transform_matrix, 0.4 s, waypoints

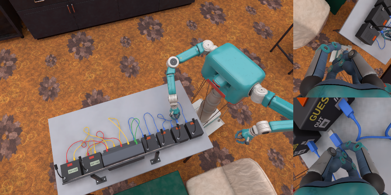R 522 -10 34, 12 51 -85, -21 -82 -52, 0, tips 0 18 95, 7 0 121, 0 -16 67, -8 0 121. L 361 411 290, 37 -18 -91, 83 -38 41, 0, tips 0 -18 96, 12 0 123, 0 16 67, -11 0 123. Base. Camera 1120 361 1659, -28 -37 -88, -82 58 1
right matrix: 0.970 -0.213 0.121 0.522 -0.245 -0.824 0.510 -0.010 -0.009 -0.524 -0.851 0.034; gripper: 0.000; thumb: 0.000 0.018 0.095; index: 0.007 0.000 0.121; middle: 0.000 -0.016 0.067; ring: -0.008 0.000 0.121
left matrix: 0.419 0.828 0.373 0.361 0.908 -0.381 -0.175 0.411 -0.003 0.412 -0.911 0.290; gripper: 0.000; thumb: 0.000 -0.018 0.096; index: 0.012 0.000 0.123; middle: 0.000 0.016 0.067; ring: -0.011 0.000 0.123
base: 0.000 0.000 0.000

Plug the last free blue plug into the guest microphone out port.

right matrix: 0.973 -0.199 0.114 0.526 -0.229 -0.823 0.520 0.006 -0.010 -0.532 -0.847 0.033; thumb: 0.000 0.023 0.085; index: -0.003 0.000 0.115; middle: 0.000 -0.016 0.075; ring: 0.000 0.000 0.117
left thumb: 0.000 -0.023 0.085; middle: 0.000 0.016 0.075; ring: -0.012 0.000 0.123
